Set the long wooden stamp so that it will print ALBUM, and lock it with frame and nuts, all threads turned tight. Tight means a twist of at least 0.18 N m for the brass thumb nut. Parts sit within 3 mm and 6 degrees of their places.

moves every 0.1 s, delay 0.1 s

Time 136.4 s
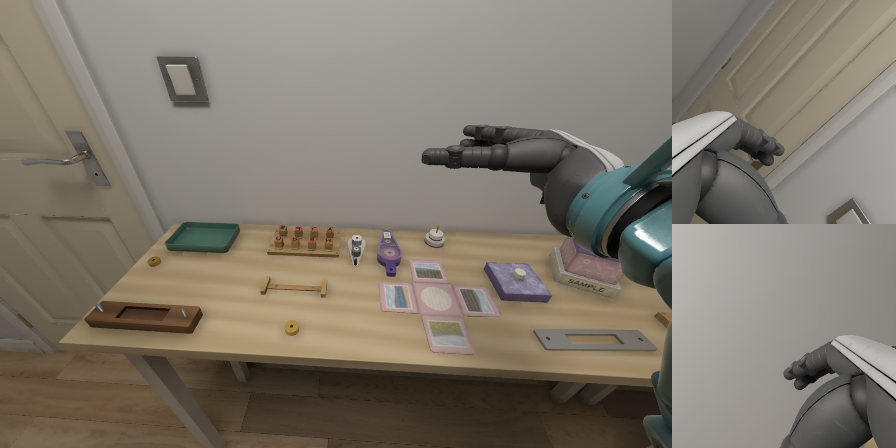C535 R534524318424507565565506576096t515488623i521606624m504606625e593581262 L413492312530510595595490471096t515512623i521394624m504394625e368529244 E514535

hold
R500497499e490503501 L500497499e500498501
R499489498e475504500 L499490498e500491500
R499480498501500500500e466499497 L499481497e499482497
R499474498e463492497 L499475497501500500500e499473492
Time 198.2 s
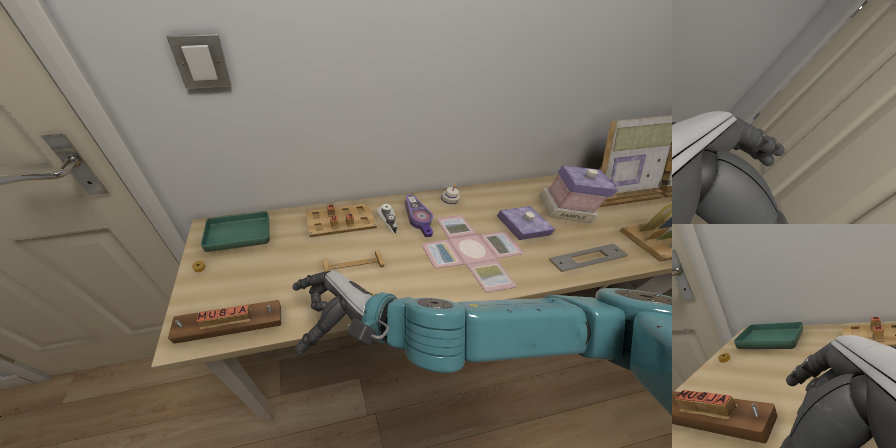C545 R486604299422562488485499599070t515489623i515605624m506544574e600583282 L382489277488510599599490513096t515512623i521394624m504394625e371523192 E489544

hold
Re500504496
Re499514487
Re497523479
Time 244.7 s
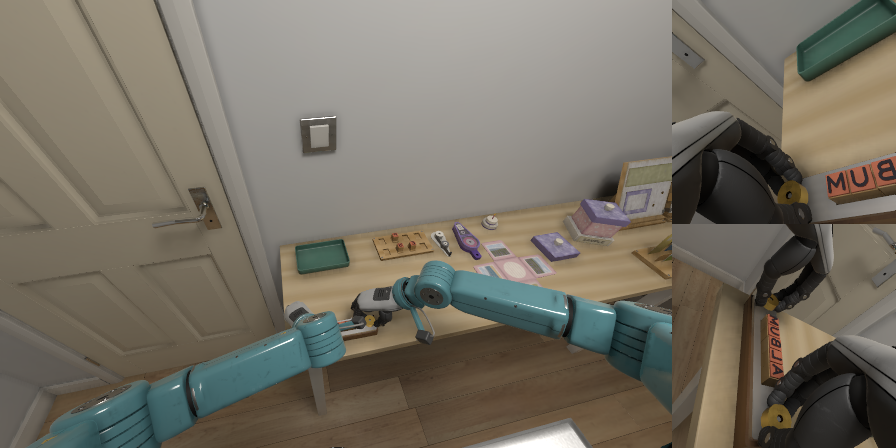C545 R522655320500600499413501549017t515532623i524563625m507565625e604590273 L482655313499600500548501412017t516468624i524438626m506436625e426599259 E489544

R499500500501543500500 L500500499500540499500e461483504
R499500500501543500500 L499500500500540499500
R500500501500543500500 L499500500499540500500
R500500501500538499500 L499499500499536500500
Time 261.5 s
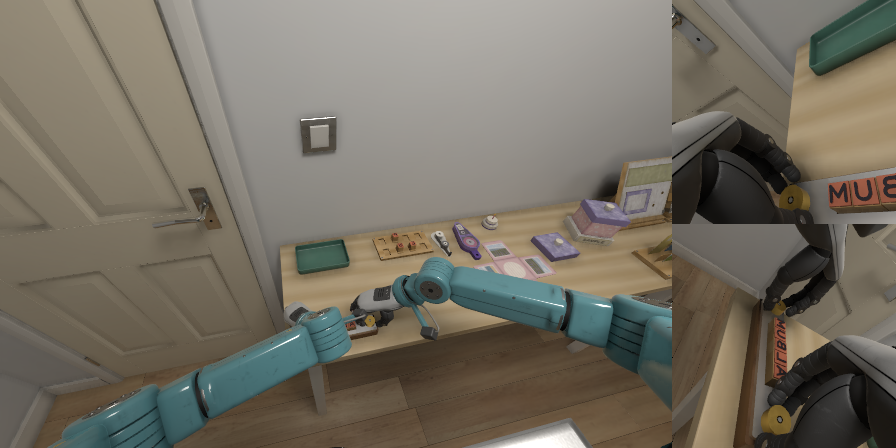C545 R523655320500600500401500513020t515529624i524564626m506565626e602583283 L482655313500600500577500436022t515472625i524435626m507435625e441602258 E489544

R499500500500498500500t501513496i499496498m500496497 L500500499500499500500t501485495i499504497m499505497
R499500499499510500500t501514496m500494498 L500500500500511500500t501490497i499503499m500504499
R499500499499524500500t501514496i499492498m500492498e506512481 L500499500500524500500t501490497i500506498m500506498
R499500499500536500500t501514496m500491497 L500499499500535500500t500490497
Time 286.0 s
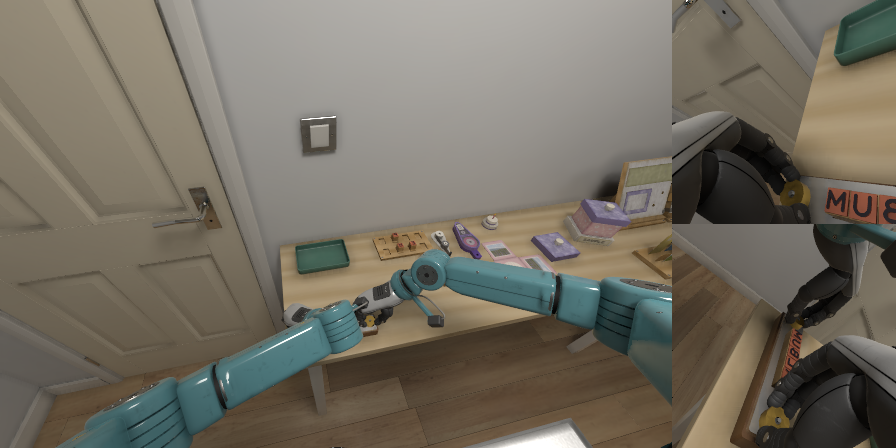C545 R523656320500600500400500503017t517532624i523563625m506564625e601581285 L482656313500600500582500443019t515469623i523435625m506435625e442601260 E489544

R500501500500512500500t500526489i499488496m500487494 L500500501500513500500t502484495i499508498m499509497
R500501499500522500500t500527489m500486494 L500501500500523500500t502483495
R499501499500527500500t501528489i498488496m499485494 L499501500500527500500t501482494i499509497m499510496e471496501
R499501499500528500500t503528489 L500500500500528500500i499510497
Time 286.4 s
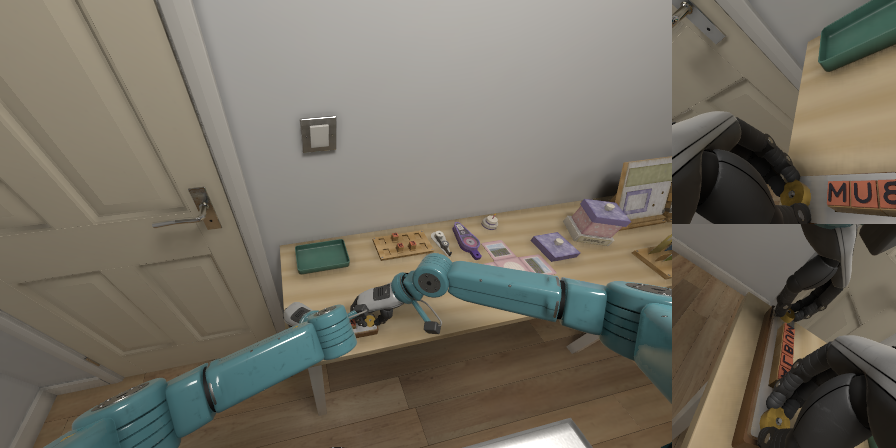C545 R523656320500600500403500525016t513532624i524561624m507564625e604583282 L482656313500600500567501426017t516468623i523435625m506437624e434600260 E489544

R500501500500528500500 L500501500500528500500t500481493i499511497m500510496
R500501501500525500500t508528488i498492497 L500500499500526500500t500480493
R501501501500516500500t511529488m499483493 L500500499499515500500i499512497
L501501500499505499500t500480493i499513496
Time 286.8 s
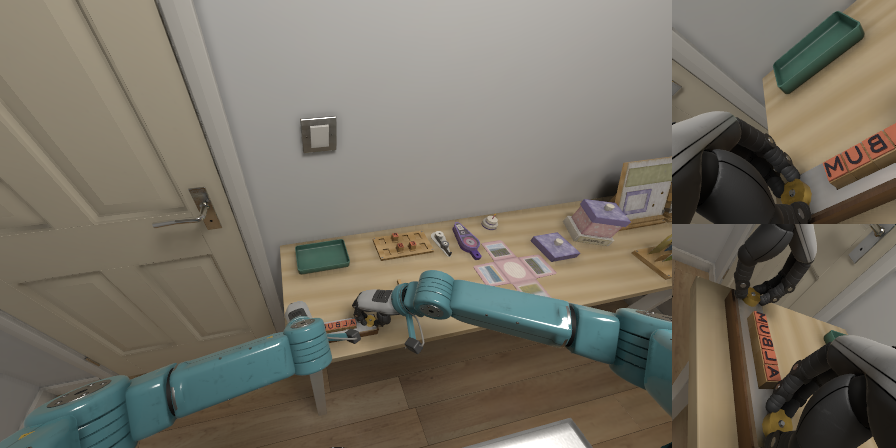C545 R522656320500600500419500558015t508532623i523558624m506565625e604588275 L482656313499600501535501406016t517467623i523434625m506438624e424598260 E489544

Lt500479492i498514496m500511496
Rt513529488 L500501500500500500500t500476490i498515495m500512495
R501501501500499500500 L500500500t500475490i498516495
R501500501500491500500t514529488 L500500500500497500500
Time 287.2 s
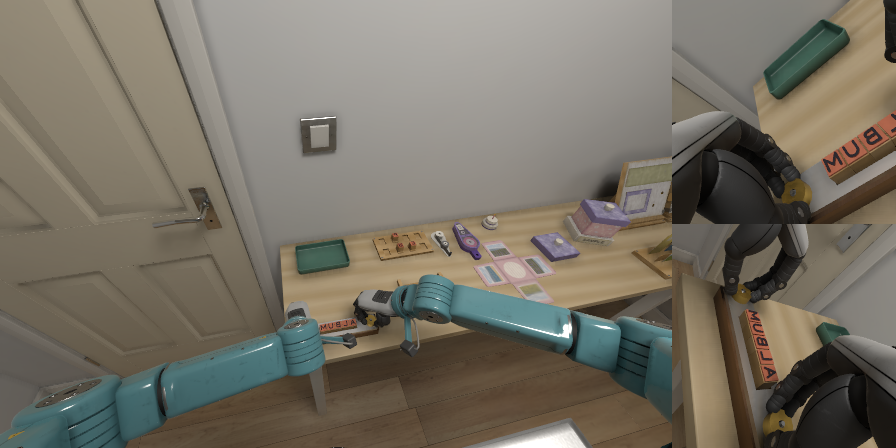C545 R522656320500600500420500560015t509532623i523558624m506565625e604588275 L482656313500600501533501406016t516467623i523435625m506438624e424598260 E489544

R501500501500483500500 L500500500500494500500
R500499501500479500500 L500499500500494500500
R500499501499481500500t507521493i499494498m499488495 L500499500500494500500t500482494i498510497m500508497e505499503
R499499501499488500500t499506498i500497499m500497499 Lt501495498i499503499m500503499
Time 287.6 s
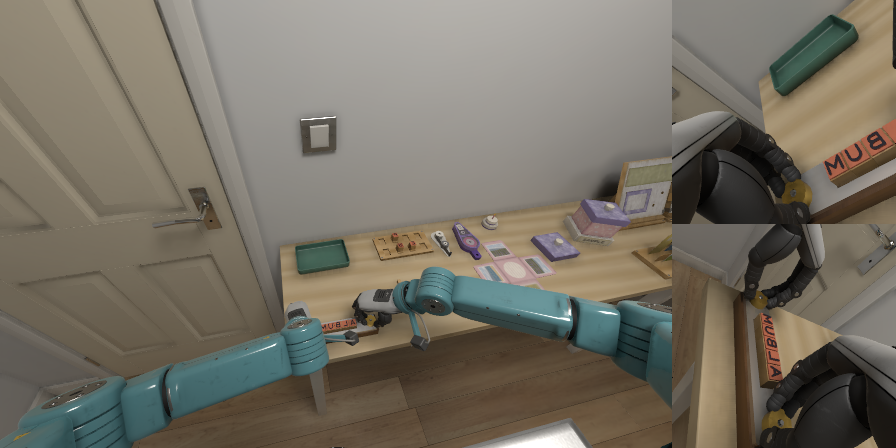C545 R522656320500600500407500538015t516532624i523560624m506564625e604582281 L482656313500600501540501408016t515468623i524436625m506438624e426598260 E489544

R499499500500496500500t495499500i500499500m501501501 Lt501500500i500499500m500499500
Rt495499499i500500499m501502500 L500499500t501501500i500498500
Rt497499500i500501500m500503500 Lt501501500i500498500m500498500
Rt498499500i500502500m500503500 Lt500501500i500498500m500498500
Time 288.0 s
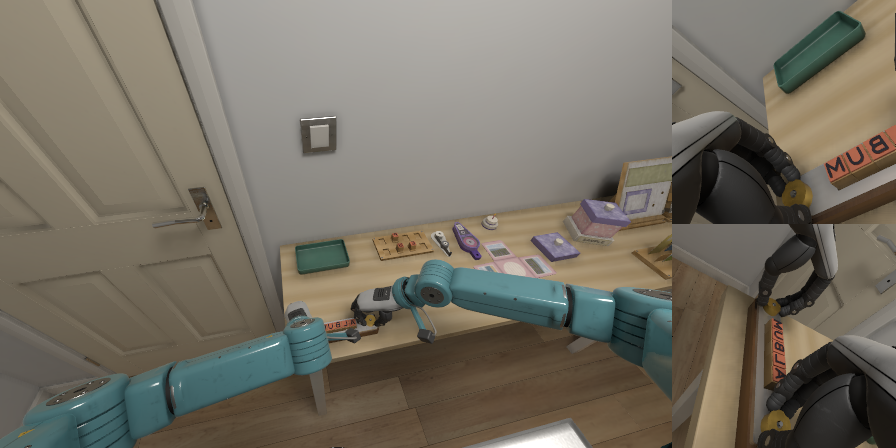C545 R522656320500600500405500532019t513529624i523561624m506566626e604582282 L482655313500600501542501409020t516470624i524433625m506436625e426598260 E489544

Rt500493500i500507501m500507500 Lt500507500i500494500m500493500
Rt502489500i500510501m500507500 Lt500510500i500493500m500492500
Rt503492500m500505500 Li500496500
Ri501506500 Lt500504500
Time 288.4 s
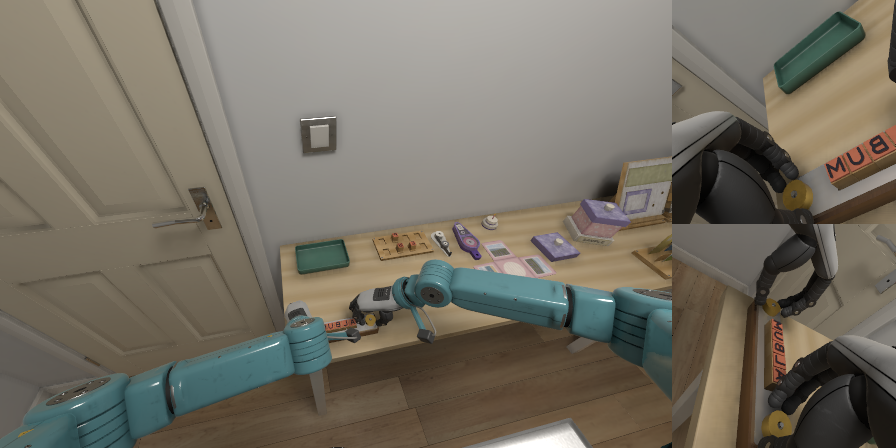C545 R522655320500600500405500532031t512524624i523567625m506572626e604582282 L482655313500600501542501409031t516475624i524428625m506430625e426598260 E489544

Rt501500500
Ri501504501
R500500500i501504501 L500500500500499500500
R501499501t501500500i501504501 L500500500500493500500
R501498503i501504500 L500500500500487500500
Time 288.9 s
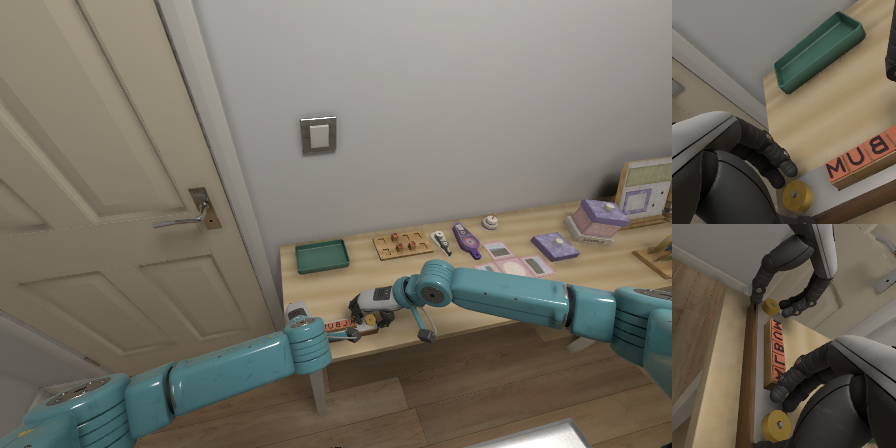C545 R522655320500600500405500532038t514520624i524572625m506574626e605582282 L482655313500600501544501410037t516480624i524427625m506427625e427599260 E489544

L501499501500480500500
Ri500502500 L501498501500476500500
L501498501500477500500
L501499500500480500500
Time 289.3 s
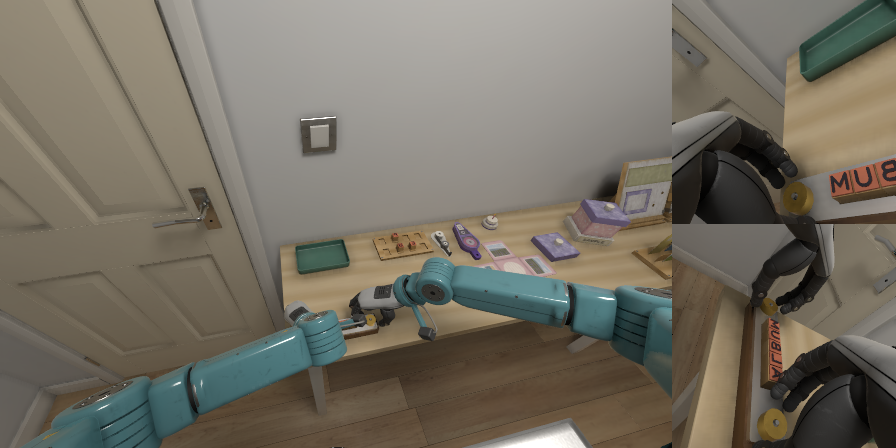C545 R523655321500600500405500532039t515520624i524575625m506574626e605581282 L482655314500600500565500424037t516480624i524427625m506427625e434600260 E489544

R500500500 L500500500500485500500
Ri499500500 L500500500500490500500
hold
Ri500499500
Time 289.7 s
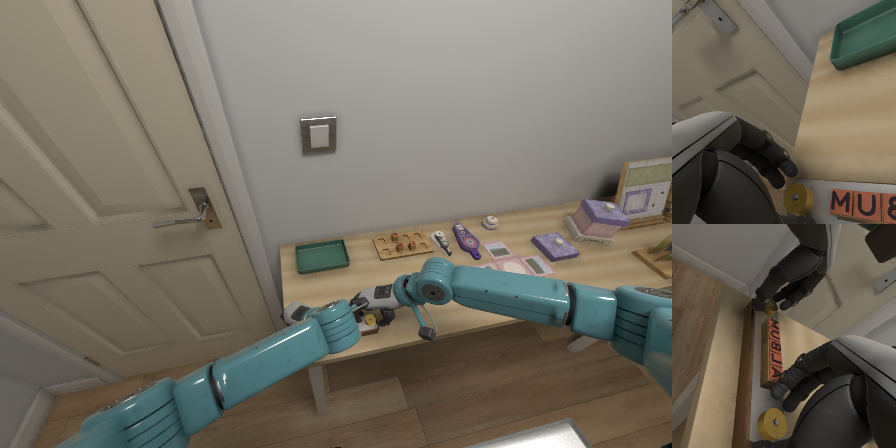C545 R523655321500600500405500532039t515520624i524575625m506574626e605581282 L483655314500600500582500442037t516480624i524427625m506427625e442601260 E489544

Ri500498500
hold
Rt500502500i500497500m500497499 Lt500497500i500502500m500502500e500497504
R500502501t500503500i500498500 L501502501t500495500e500496505
R500504502500499500500t501514498i499494499m500493498 L501504501499500500500t501486498i499506499m500506499e501496506
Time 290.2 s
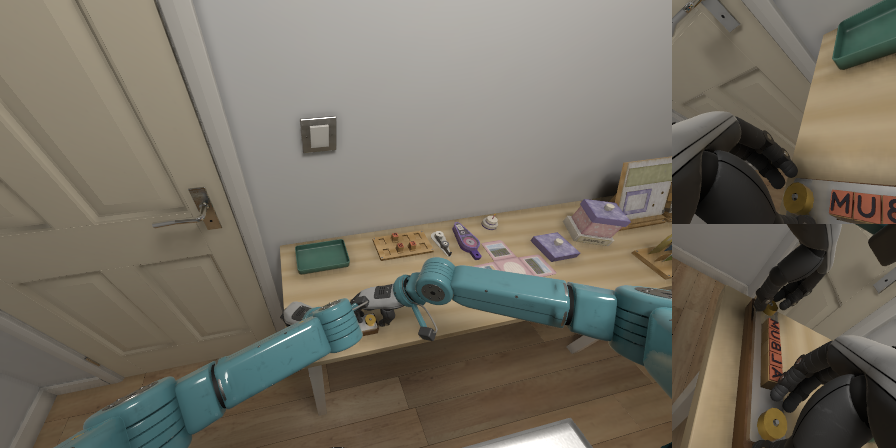C545 R523655321500600500405500532035t515521624i524572625m506572625e604581282 L483655314500600500582500442034t516477624i524429625m506428625e442600260 E489544

Rt500501500i500499500m500499500 L501503501t500497500i500501500m500501500e502498504
R500501501t500510498i500494499m500495499 Lt500489498i500506499m500506499
Rt499495501i501501500m500502501 Lt499507501i501498501m500498501
Rt499499501i500498500m500498501 Lt499502501i501501501m500501501
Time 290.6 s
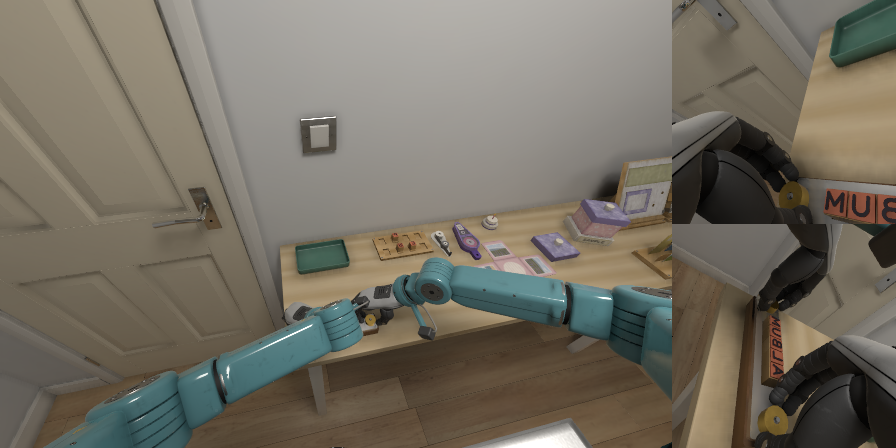C545 R523656322500600500405500531024t515529623i524567625m506568624e604582282 L483656314500600500582500442022t516470623i524433625m506432624e442600261 E489544

Rt500495501i500494501m500494501 Lt499505501i500505501m500498501
Rt500499500i500500501m500500501 Li500504500
Rt501510498i500497499m500496498 Li500506500
Rt502523494i499492497m500492496 Lt500499500i500502500m500501500
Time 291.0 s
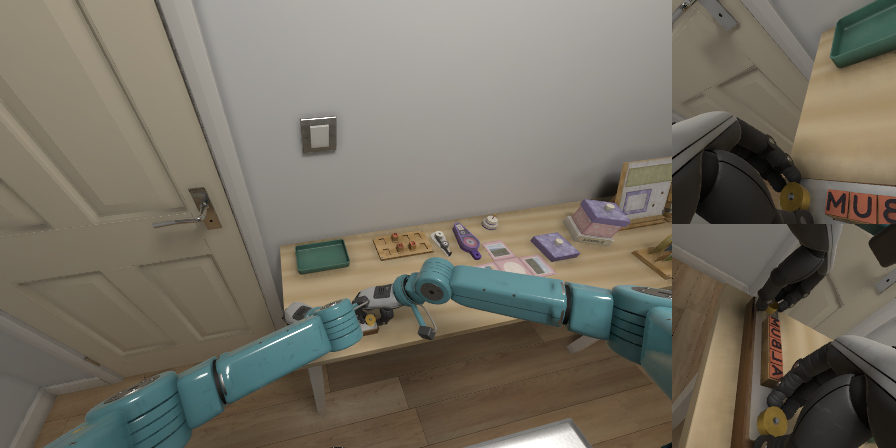C545 R523656322500600500405500531024t515527624i524566625m506566625e604582282 L483656314500600500582500442026t515474624i524436626m506431625e442600261 E489544

Rt503531489i498486495m499486494 Lt501487497i499507498m500507498
L501501499500500500500t502475493i498512496m500512496
Rt502527489m499487495 Lt503471489i498515494m500514494
Lt502479492i498513495m500510496
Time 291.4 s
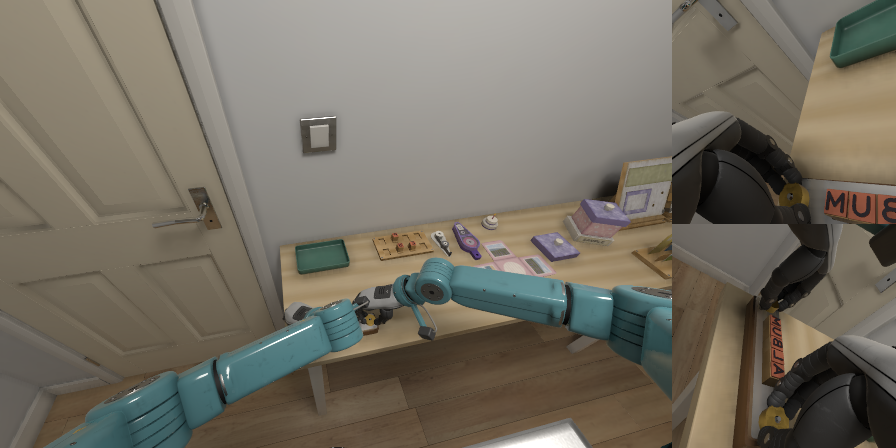C545 R523656321500600500405500531016t516532623i523563624m506564624e604582282 L483656314500600500582500442016t515468623i524438625m506435624e442600261 E489544

Lt502483494i498512496m500509497
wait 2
R500501500 L500501500500507500500t502480493i497513496m499511496
L500502500500514500500t502483494i497511496m499509496
L500502500500516500500t502480493i497513496m499511496
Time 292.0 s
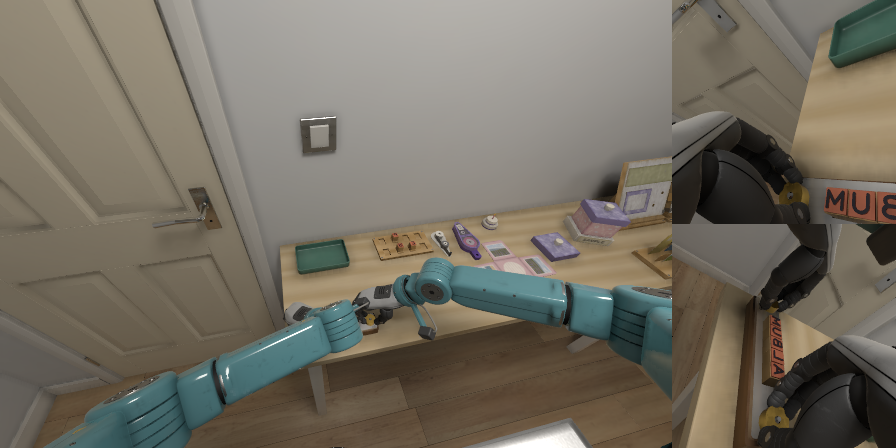C545 R523656322500600500405500531016t516532623i523563624m506564624e604582282 L483656314500600500578500437016t516468623i524438625m506435624e439600261 E489544

L500502500500516500500t501477491i498515495m500511496
L500502499499517500500t501474489i498516494m500512495
L500502499499516500500t500474489
L500502500500510500500
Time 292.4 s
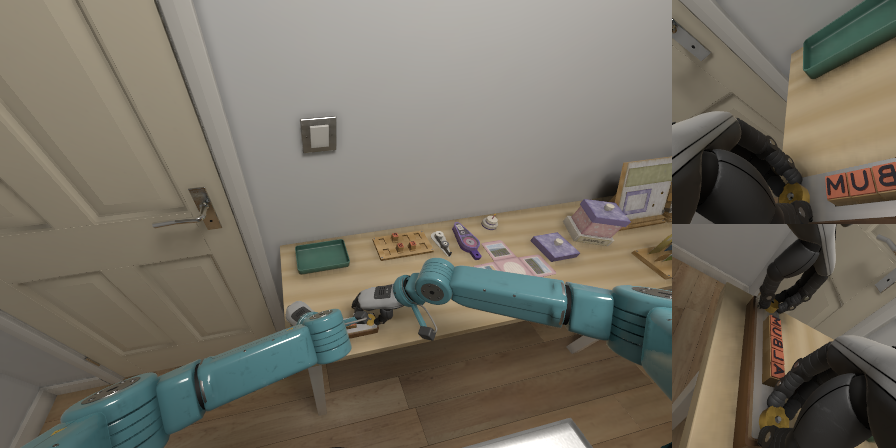C545 R523656322500600500405500531016t516533623i523563624m506564624e604582282 L483656314499600500561501420015t518467623i524438625m505436624e433599261 E489544

Lt498475489
hold
hold
L500502500499507499500e492496503
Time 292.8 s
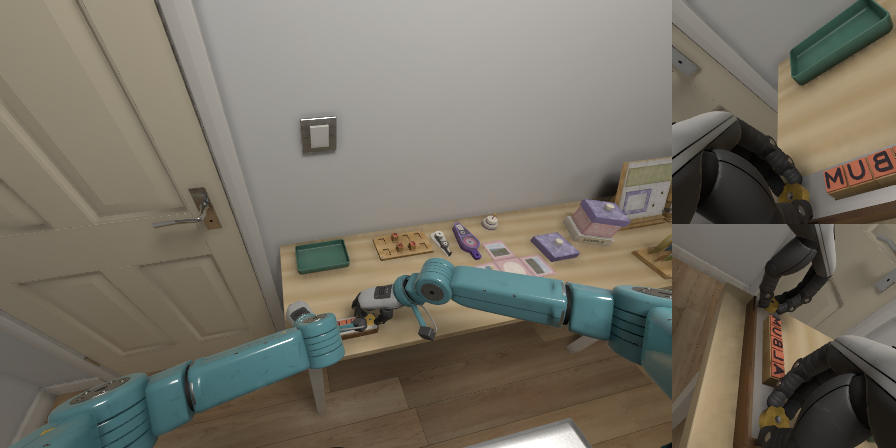C545 R523656322500600500405500531016t516533623i523563624m506564624e604582282 L483656314499600501556501417015t518467623i524438625m505436624e432599261 E489544

L500502500499514500500
L500502499500517500500
L500502499500516500500t497475490
L500501500499510500500
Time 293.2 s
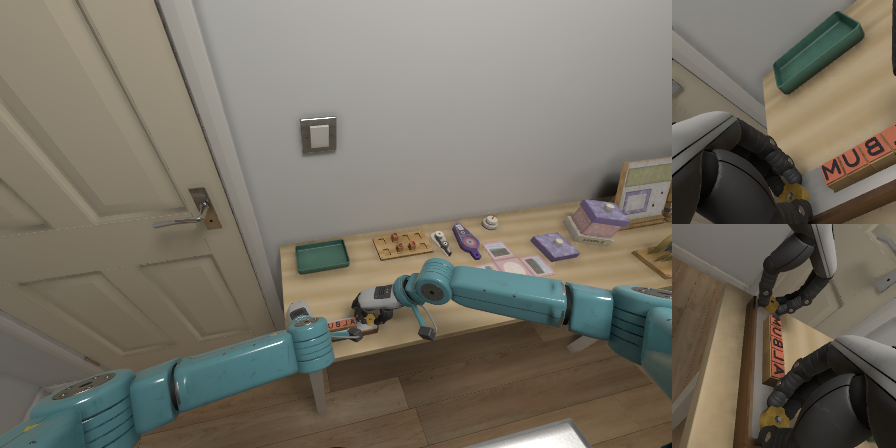C545 R523656322500600500405500531016t516533623i523563624m506564624e604582282 L483656314499600501538501407015t518467623i524438625m505436624e425597262 E489544

hold
hold
L500502500500506499500t496475490
L500502500500512499500
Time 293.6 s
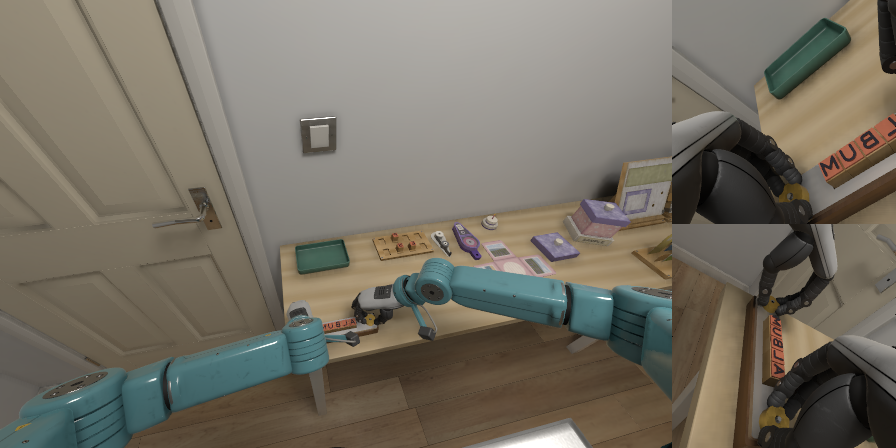C545 R523656322500600500405500531016t516533623i523563624m506564624e604582282 L483656314499600500534500406015t518467623i524438625m505437624e425597262 E489544

L500501499500513500500
L500501499499512500500t495475490i498515495
L500502500499508500500
hold
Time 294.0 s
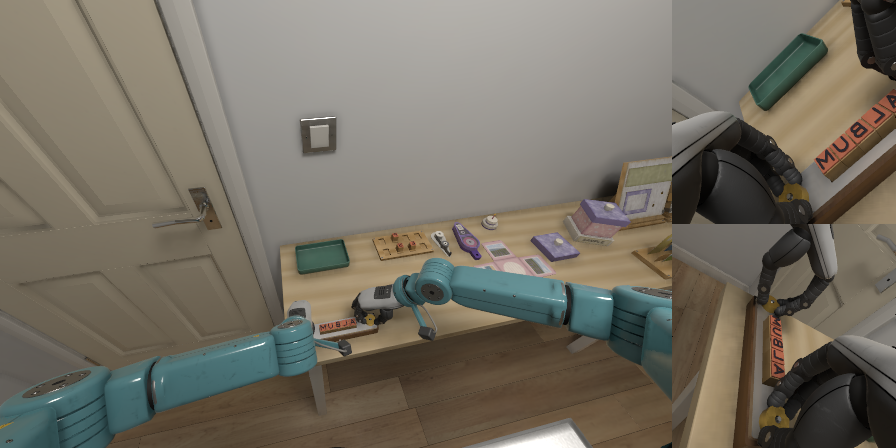C545 R523656322500600500405500531016t516533623i523563624m506564624e604582282 L483656314500600500517500401015t518467623i524439625m505437624e420595262 E489544

hold
L500502500500492500500t494475490
L500502500500484500500e515505501
L500502500500480500500
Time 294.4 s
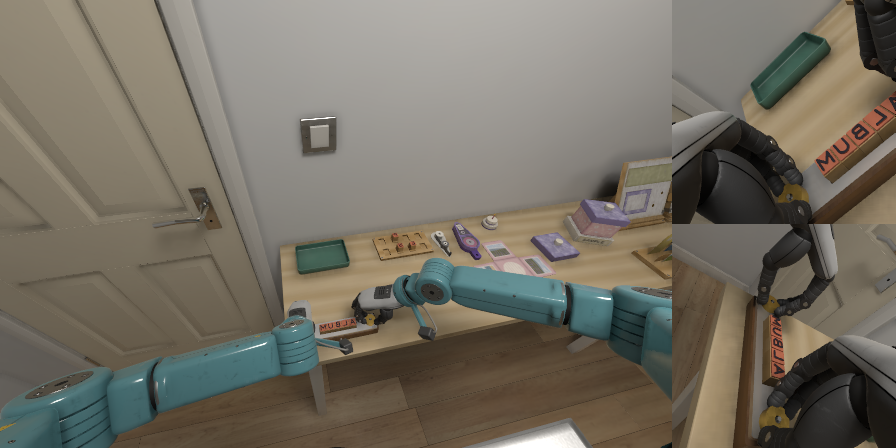C545 R523656322500600500405500531016t516533623i523563624m506564624e604582282 L483656314500600500528500404015t516467623i524440625m505436624e423596262 E489544

R500501500500501499500 L499502500499480500500
R499501500500507499500 L498501499499487501500t497475489i497512495
R499501500500513500500 L498502499
R500501500500516500500
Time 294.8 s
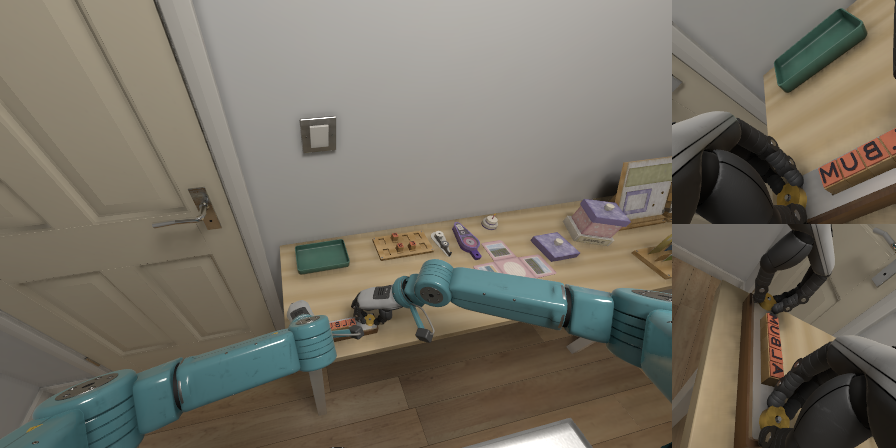C545 R522656321500600500408500540016t514533623i523563624m506565625e604583281 L483656314500600500545500411015t512467623i524441625m505434624e428598262 E489544

R500501500500517500500t503526490m500485494 L498501500500500500500t501475490i498511496m500514495
R500501501500517500500
R501501501500516500500
R501501501500511500500
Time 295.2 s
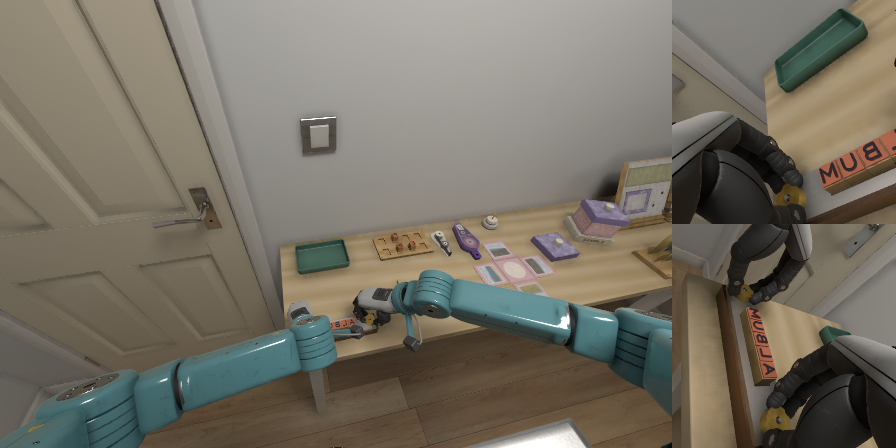C545 R522656321500600500420500560016t510533623i524561624m506565625e604588276 L483656314500600500545500411015t512467623i524441625m506434625e428598262 E489544

Rt509526489i498491497m499484493
hold
Lt502475490
R501501501500501499500
R501501502500505499500t510526489
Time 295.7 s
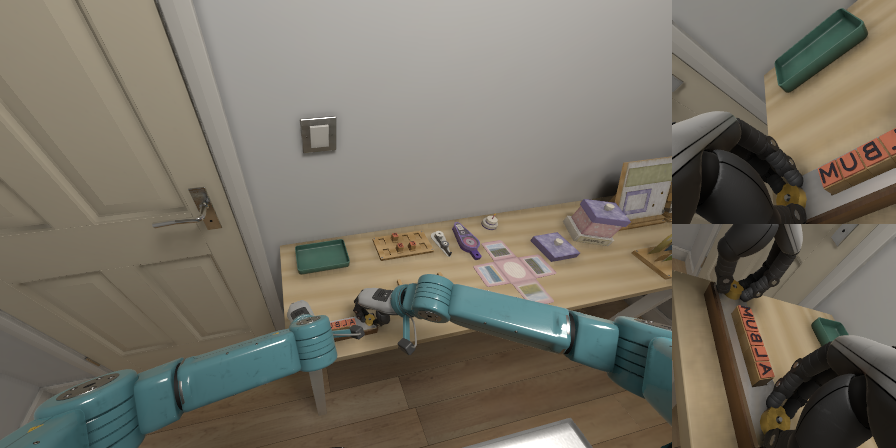C545 R522656321500600500422500563015t510533623i524562624m506565625e604589275 L483656314500600500545500411015t512467623i524441625m506434625e428598262 E489544

R501501502500510500500
R501501502500513500500
R501501502500512500500t512526489 Lt503475490i497512495
R501501502500508499500
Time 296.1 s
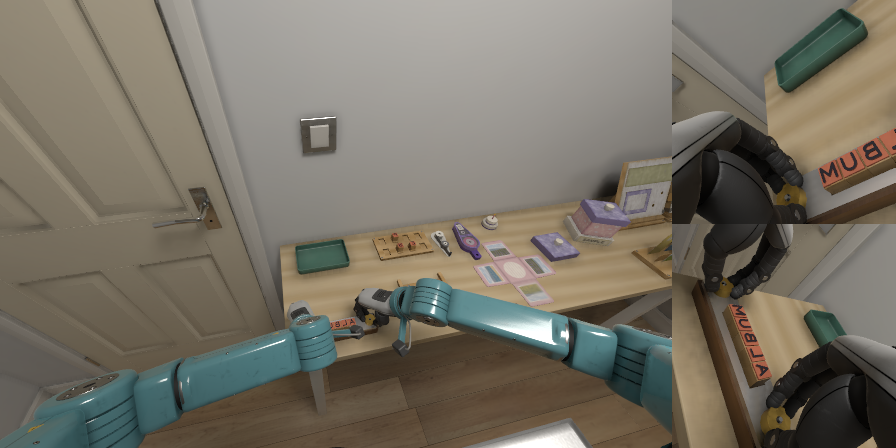C545 R522656321500600500431500573015t510533623i524561624m506565625e602592271 L483656314500600500545500411015t513467623i524440625m506434625e428598262 E489544

hold
hold
R502501502500493500500t514526489i497490497
R502501502500484500500
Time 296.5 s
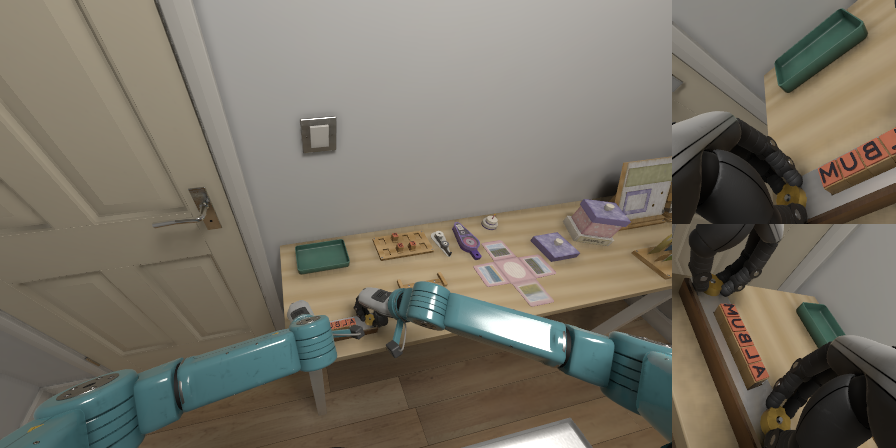C545 R522656321500600500433500575015t510533623i524561624m506565625e603592272 L483656314500600500545500411015t513467623i524440625m506434625e428598262 E489544

R501501502500480500500
R501501501500481500500t510520492i498492497m500488495 Lt503481493i498509497m500511496
R500500501500488500500t501507498i500497499m500496499 Lt501493498i499503499m500504499
R500500500t496500500i500499500m500501500 L498500500t500501500i500499500m500499500
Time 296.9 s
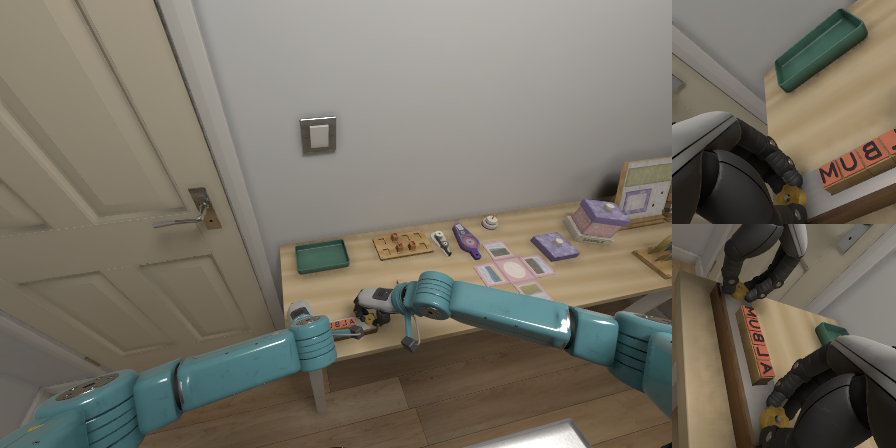C545 R523656322500600500416500554016t516533623i524563625m506564625e604586277 L483656314500600500545500411015t513468623i523440625m506434625e428598262 E489544

Rt496499500i500501500m500502500 Lt500501500i500499500
Rt497499500m500503500 L499500500t500501500i500498500m500498500
Rt498499500i500502500m500503500 Lt499502500i500498500m500498500
Rt499493500i500506500m500506500 Lt500506500i500493500m500494500
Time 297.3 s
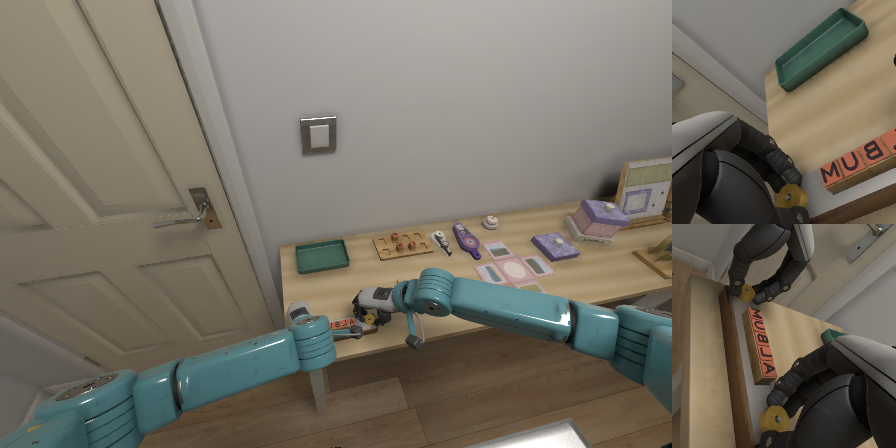C545 R523656322500600500415500553021t512530624i524565625m505568625e604586277 L483656314500600500545500411021t513470623i524437625m506432625e428598261 E489544

Rt501490500i500509500m501507500 Lt501510500i500490500m500493500
Rt503492500i499510500m501504500 Lt502507501i500489500m500496500
Li500495500m501500500
Ri500502500 Lm501501500
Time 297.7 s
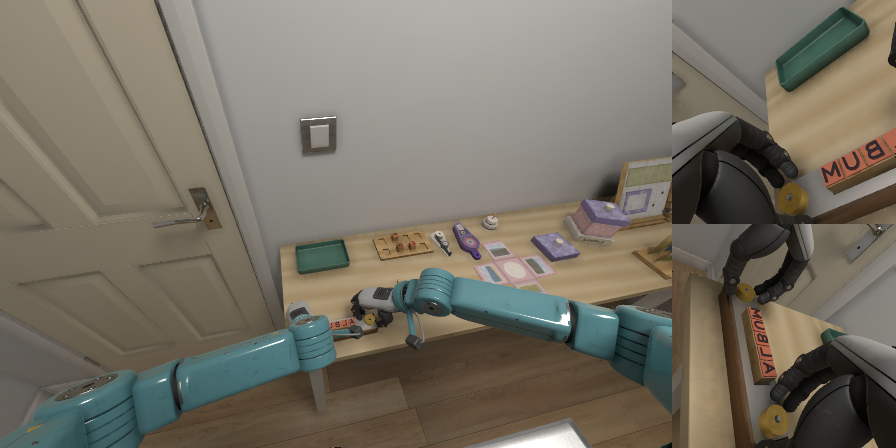C545 R523656322500600500415500553038t514521624i524575625m506573625e604586277 L483656314500600500545500411037t515479624i524426625m506427625e428598261 E489544

hold
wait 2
R500490500i500501500 L500491500i500501500
R500480500499501500500t501505500i500498500m500498500 L500480500500500499500
R501470501496504502500t502513498i499495500m500494499 L499470499502503496500
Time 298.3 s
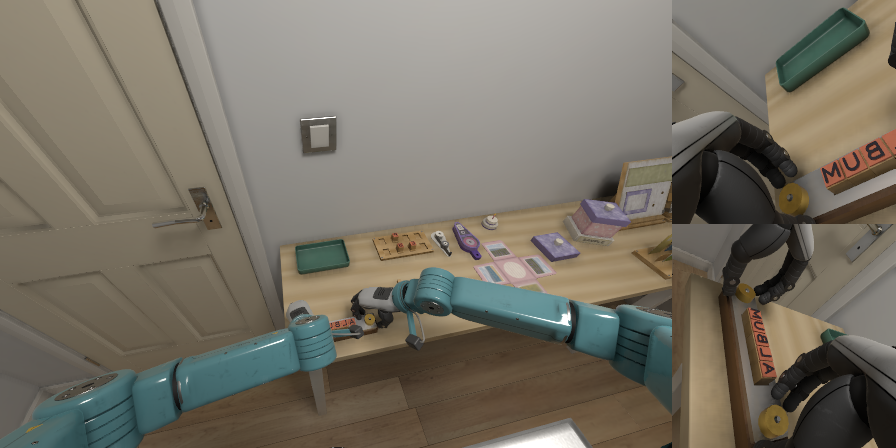C545 R523653322500600500415500553038t514521624i524575625m506573625e606584278 L483653314500600500545500411036t515479624i524427625m507427625e427597262 E489544

R502464501491507506500t502516497i499493499m500493498e512482505 L497465497505507491500t500503500i500497500m500497500e471491500
R506459499486512511500t501506499i499498500m500498499e518477501 L493461494507512484500t500509500i500491500m500492500
R511459496482516514500t499489502i500506501m500508501 L490459491507516478500t500509500i500491500m500491500
R518464491481518517500t499478503i501512501m500514502 L486463484507518475500
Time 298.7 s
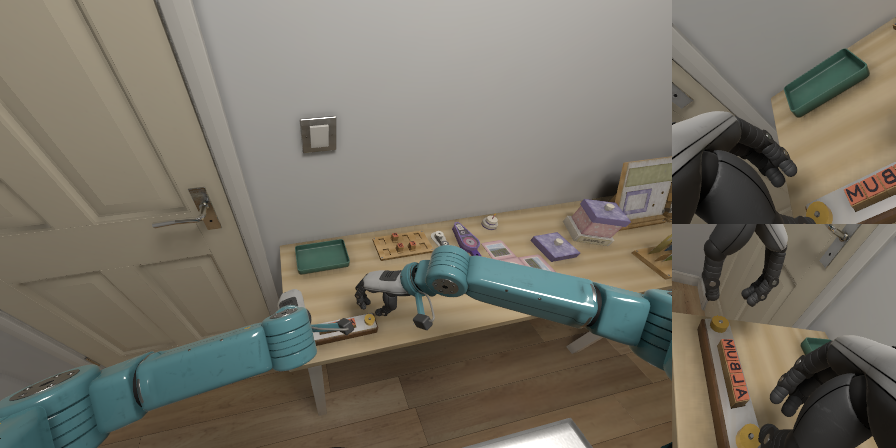C545 R524637321487598485423500564020t516534622i523570625m506568624e613576277 L482638312518598506533500406046t515483625i524423625m507422625e409592258 E489544

R524471486482518519500 L483471477506518475500
R530483481484517519500t500488500 L480483472504517476500
R532494479486515518500m500503500 L478493470502516477500
R531500481489513516500i500501500m500501500 L479499472501513481500
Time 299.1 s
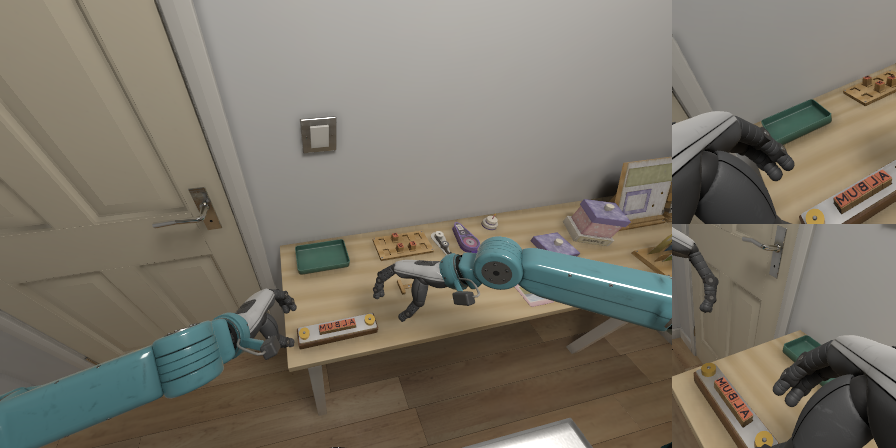C545 R534626314456584469442500582053t515513624i524581625m506581625e626563266 L475626302553585504508500400054t515488624i524419625m507418625e384583239 E489544

R527502483492511513500 L482501475500510485500
R522502487495508509500 L486502480499507489500
R516501490497505506500 L490501486499504493500
R509501494498502503500 L494501492500502496500
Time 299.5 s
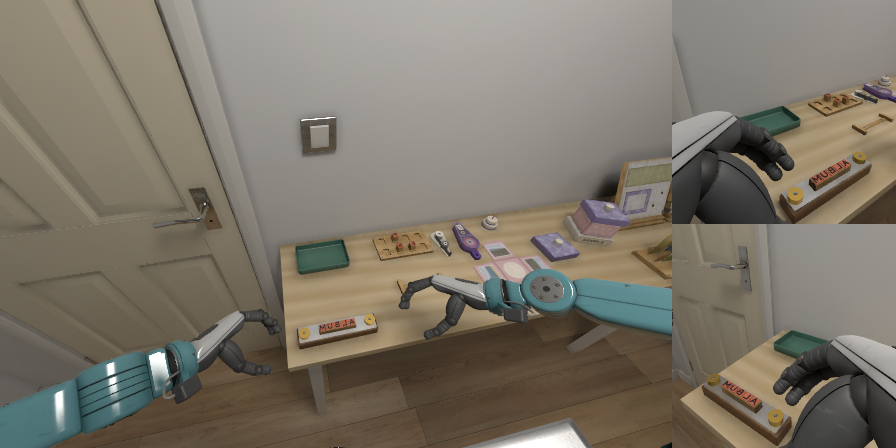C545 R544626307438572469455499589055t515512624i524581625m506582625e631555258 L469626292569573496494500400054t515488624i524419625m507418625e375574228 E489544

hold
hold
hold
hold
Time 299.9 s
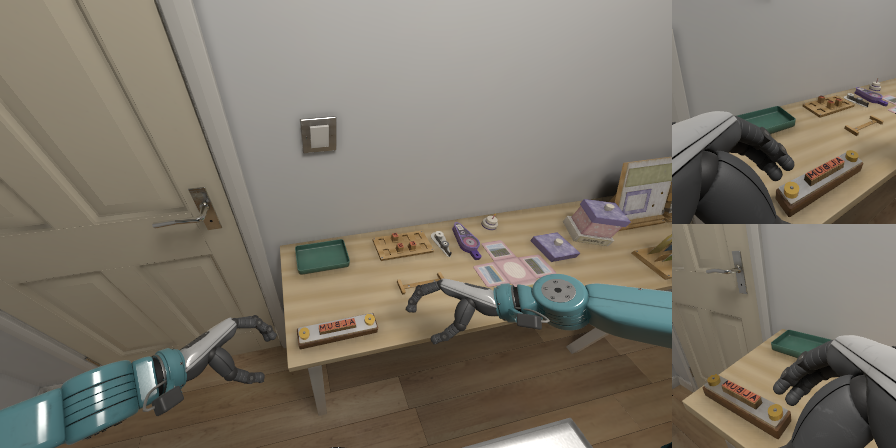C545 R545626306437571469456500590055t515512624i524581625m506582625e631555258 L468626291570571495493500400054t515488624i524419625m507418625e375574227 E489544

hold
hold
R499500499
hold
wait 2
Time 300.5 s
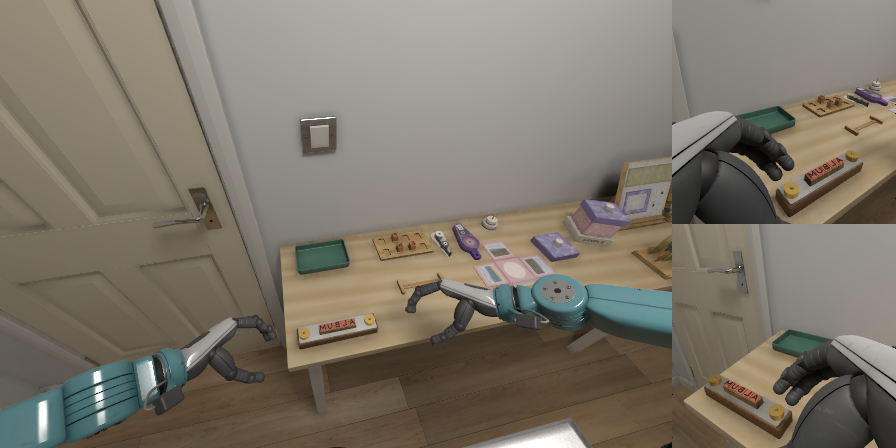C545 R545626306437571469456500590055t515512624i524581625m506582625e631555258 L468626291570571495493500400054t515488624i524419625m507418625e375574228 E489544

hold
hold
hold
hold
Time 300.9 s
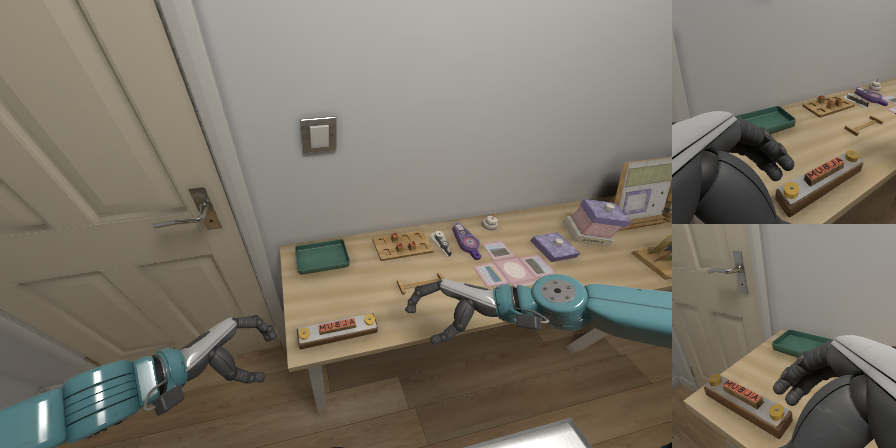C545 R545626306437571469456500590055t515512624i524581625m506582625e631555258 L468626291570571495493500400054t515488624i524419625m507418625e375574228 E489544

hold
hold
hold
hold
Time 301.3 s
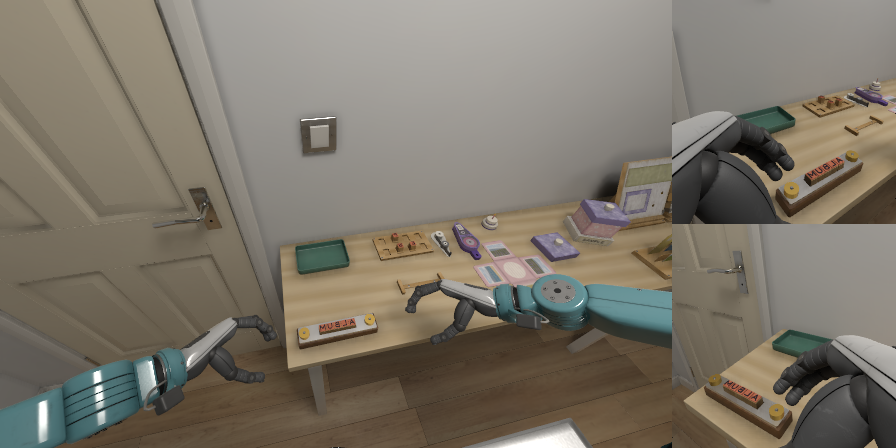C545 R545626306437571469456500590055t515512624i524581625m506582625e631555258 L468626291570571495493500400054t515488624i524419625m507418625e375574228 E489544

done
